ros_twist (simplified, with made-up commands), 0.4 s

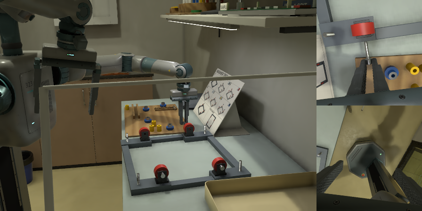R 334 -224 356, -21 0 -98, -85 -50 18, 128. L 594 498 64, 0 -1 -100, -93 -36 0, 14. Base. Camera 710 -953 594, -16 94 -29, 99 16 -3

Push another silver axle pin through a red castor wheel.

right_twist: {linear: {x: 0.000, y: 0.000, z: 0.000}, angular: {x: 0.00, y: 0.00, z: 0.00}}
right_gripper: {position: 0.128}
left_twist: {linear: {x: 0.015, y: -0.023, z: -0.002}, angular: {x: 0.02, y: 0.01, z: -0.03}}
left_gripper: {position: 0.000}
cmd_vel: {linear: {x: 0.000, y: 0.000}, angular: {z: 0.000}}
